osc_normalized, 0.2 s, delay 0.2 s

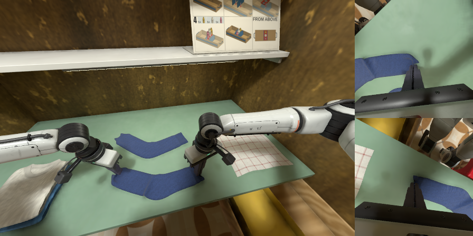R 387 -137 126, -1 3 -100, -35 94 3, 3. L 441 196 128, 15 -9 -98, 39 92 -2, 2. Base. Camera 154 -13 613, 77 -12 -62, -15 -99 0

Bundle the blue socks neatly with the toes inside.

[0.042, 0.024, 0.125, -0.002, -0.007, 0.000, 1.00, 0.040, -0.006, 0.124, 0.001, -0.009, 0.000, 1.00, 0.000, 0.000, 0.000]
